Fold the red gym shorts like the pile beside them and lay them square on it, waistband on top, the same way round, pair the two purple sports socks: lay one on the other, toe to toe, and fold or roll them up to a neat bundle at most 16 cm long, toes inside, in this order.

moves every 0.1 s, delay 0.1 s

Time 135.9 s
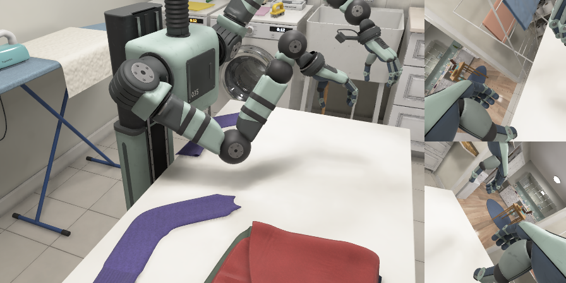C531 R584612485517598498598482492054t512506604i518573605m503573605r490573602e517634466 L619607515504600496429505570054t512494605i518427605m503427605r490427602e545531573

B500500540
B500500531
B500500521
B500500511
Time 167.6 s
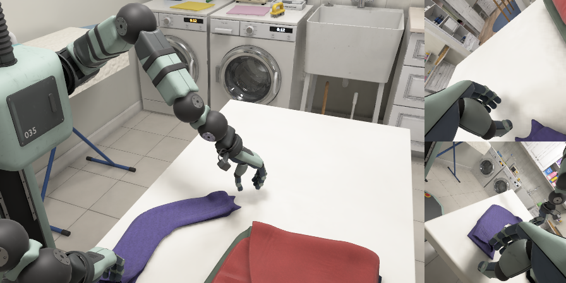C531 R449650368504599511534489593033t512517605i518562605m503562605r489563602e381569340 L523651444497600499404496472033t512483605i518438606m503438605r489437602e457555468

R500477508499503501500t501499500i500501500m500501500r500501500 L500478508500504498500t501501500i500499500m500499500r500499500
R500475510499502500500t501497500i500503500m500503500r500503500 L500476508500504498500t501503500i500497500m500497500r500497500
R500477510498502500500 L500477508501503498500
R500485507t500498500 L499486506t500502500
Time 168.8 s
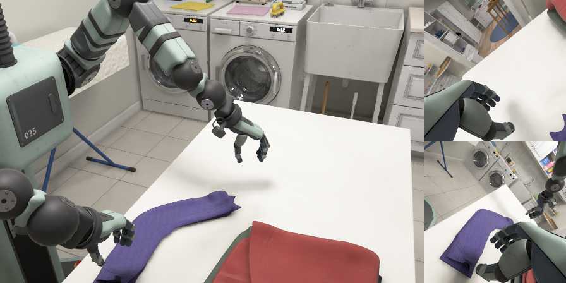C531 R455637379503600507545493589042t513512605i518566605m503567605r489567602e380563342 L524636456500600500401500486041t513487605i518434606m503434605r489433602e452542480

R516498522498507501500 L501487524500507500500t500502500i500499500m500499500r500499500
R518497524498507501500t500498500i500502500m500502500r500502500 L501487525500508500500
R519497525499507500500 L501487526500508500500i500499500m500499500r500499500
R520498526499507500500t500498500i500502500m500502500r500502500 L501487526500508500500i500499500m500499500r500499500
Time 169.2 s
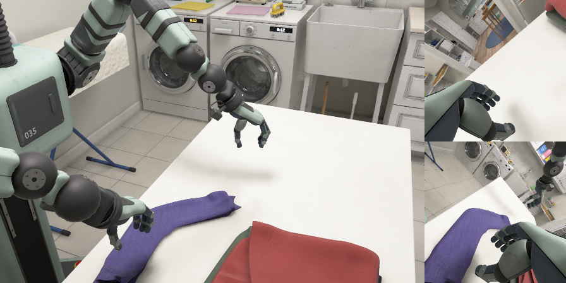C531 R462636387501600505552495585045t513510605i518568605m503568605r489569602e386561345 L524631464500600500400500496044t513489605i518433606m503433605r489432602e451538487

R520498526498508501500 L500487526500509500500t500501500i500499500m500499500r500498500
R521498527498508501500t500497500i500503500m500503500r500503500 L500486526500509500500i500499500m500499500
R522499528498508500500t500499500i500501500m500501500r500501500 L499487526500509500500t500501500i500499500m500499500
R522499528498509500500t500497500i500503500m500503500r500503500 L499488524500509500500t500501500i500499500m500499500
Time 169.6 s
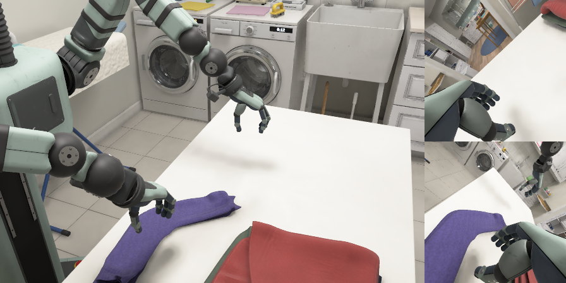C531 R472636399501600502563498578050t513508605i518571605m503571605r489571602e398559352 L525625476500600500400500510045t513490605i518432606m503432605r489431602e448533501

R523499528498509501500t500498500i500502500m500502500r500502500e528500519 L498489523500510500500t500501500i500498500m500499500r500499500
R524500528498509501500t500497500i500503500m500503500r500503500 L498489521500510500500t500502500m500498500
R524501528499508501500 L497490520500510500500r500499500
R525502529499508501500t500498500i500502500r500502500 L497491518500509500500i500499500r500499500
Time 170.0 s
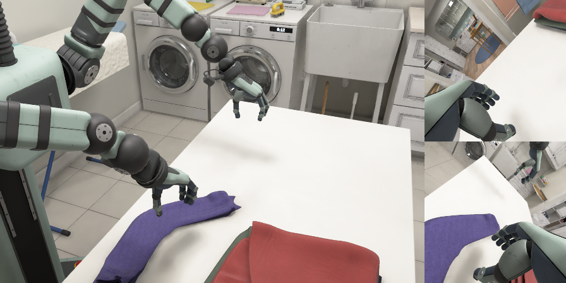C531 R482636411499600500572501569055t512506605i518574605m503574605r489574602e410558361 L524621484500600500403500524049t513491605i518430606m503430605r489430602e446531512

R526503530499508500500t500498500i500502500m500502500r500502500 L496492516500508500500
R527504531499508500500t500498500 L495493515500507500500
R527505530499508500500t500498500i500502500m500502500r500502500 L495493514501507500500
R526506529499508501500t500498500 L495494513500506501500
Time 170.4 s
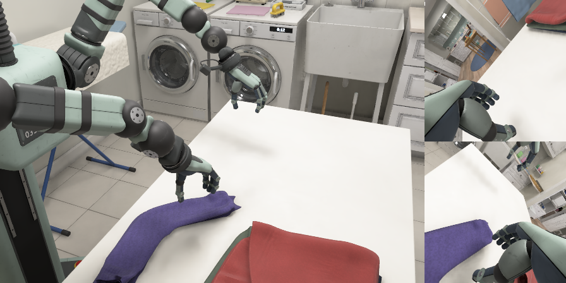C531 R494638424498600499580502560059t512504605i518576605m503575605r489576602e421560374 L523618491500600500406500535050t512492605i518430606m503430605r489429602e443530519

R524507527499508501500t500498500i500502500m500502500r500502500 L496494512500506500500
R521507523499508500500 L495495512500505500500
R517507520499507500500t500498500i500502500m501502500r500502500 L495495510500505500500
R513508515499507500500i500501500 L494495509500505500500
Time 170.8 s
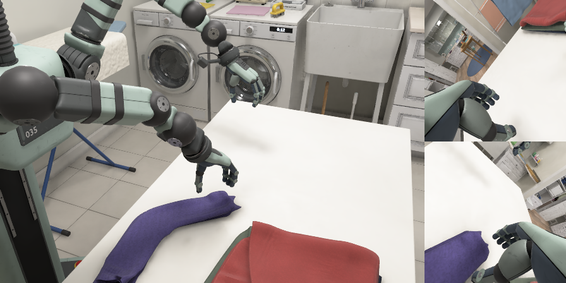C531 R503641435496600498586504551063t512502605i518577605m503577605r489578602e429564387 L521616496500600499409500542050t512492605i518430606m503430605r489429602e441530524

R510508511499506500500m500501500 L495495508500505500500
R507509508499505500500 L495496507501505500500
R505510507499504500500 L496496505501505500500
R504510505500503500500 L495497504500504500500
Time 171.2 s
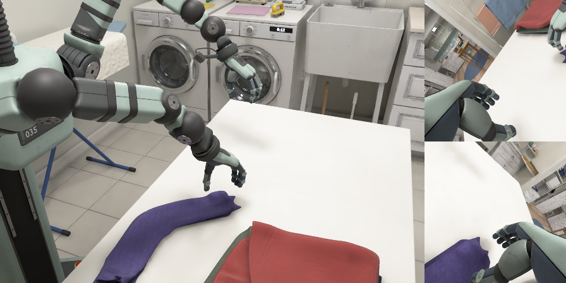C531 R507645439495600497590506544065t512501605i518578605m503578605r489579602e432567394 L520615499500600500413500549050t512492605i518430606m503430605r489429602e439530527

R503511504500502501500 L495498504500504500500
R501511502500502501500 L495499503500504500500
R500510502 L495499502500503500500
R500506500500501500500 L496499501
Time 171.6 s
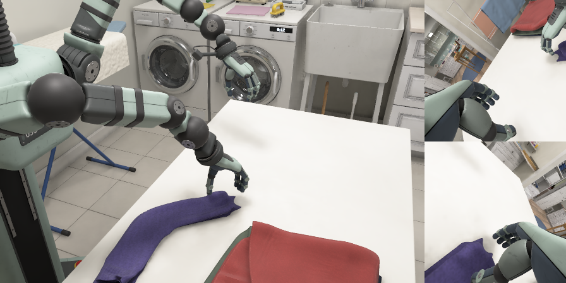C531 R508650440493600498591507541065t512501605i518578605m503578605r489579602e434571397 L519615501500600500415500553050t512492605i518430606m503430605r489429602e438530529

hold
hold
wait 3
R498499498 L498499499
L497498498
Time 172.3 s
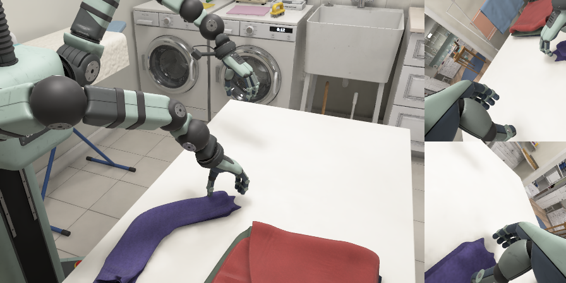C531 R508651440493600498591507541065t512501605i518578605m503578605r489579602e434571397 L518615501500600500416500554050t512492605i518430606m503430605r489429602e438530529

R498499498
hold
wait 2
R499501500
R500503500
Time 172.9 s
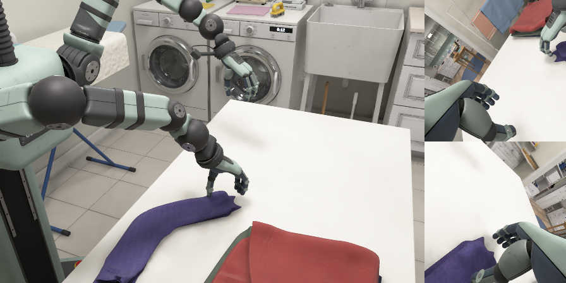C531 R508651440493600498591507541065t512501605i518578605m503578605r489579602e434571397 L518614500500600500416500554050t512492605i518430606m503430605r489429602e438530529

R501505500
R501505501499500499500
R500505501
R499504500 L499499500
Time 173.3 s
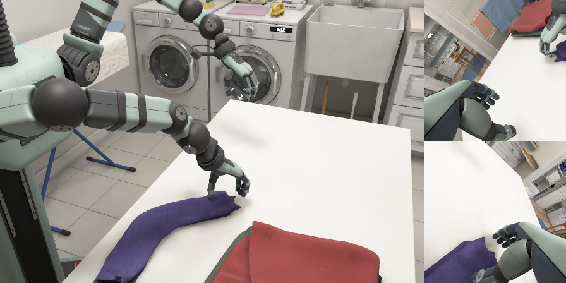C531 R509653440494600497591507541065t512501605i518578605m503578605r489579602e435573398 L518614500500600500416500554050t512492605i518430606m503430605r489429602e438530529

R499505499
R499505499
R499505499e502509499
R498505500
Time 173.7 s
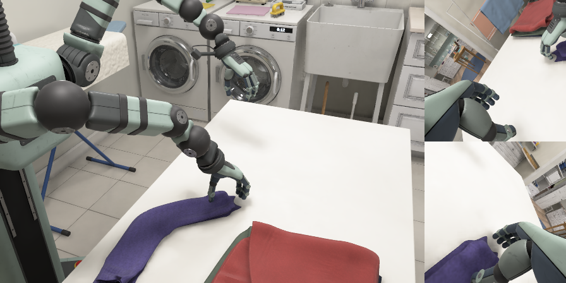C531 R509655440494600497591507541065t512501605i518578605m503578605r489579602e435575398 L518614500500600500416500554050t512492605i518430606m503430605r489429602e438530529

R498505500
R499503499
R499503499
R498503500
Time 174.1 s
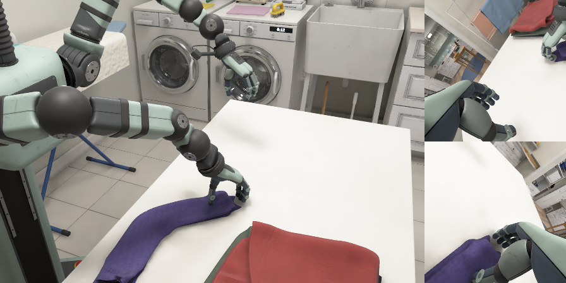C531 R509657440494600497591507541065t512501605i518578605m503578605r489579602e436577398 L518614500500600500416500554050t512492605i518430606m503430605r489429602e438530529

R498503500
R498503500
R498503499
R499499499
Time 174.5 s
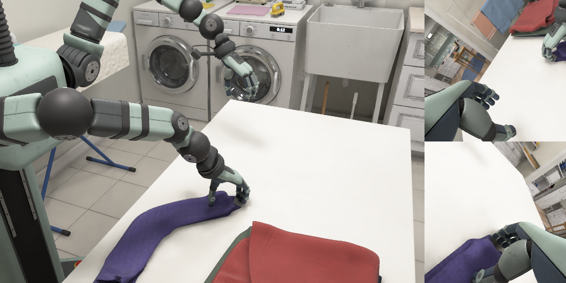C531 R509658440495600497591506541065t512501605i518578605m503578605r489579602e436577398 L518614500500600500416500554050t512492605i518430606m503430605r489429602e438530529

hold
hold
hold
hold
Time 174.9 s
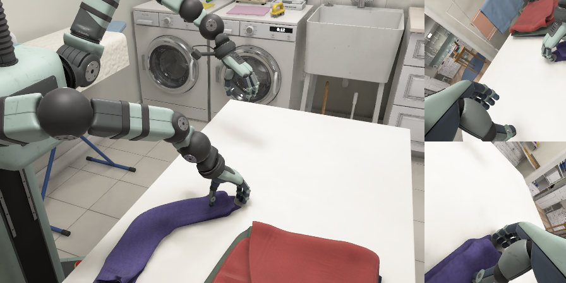C531 R509658440494600497591507541065t512501605i518578605m503578605r489579602e436577398 L518614500500600500416500554050t512492605i518430606m503430605r489429602e438530529

hold
R498500500m501500500
hold
R498501500
R498502499
hold
R498503499
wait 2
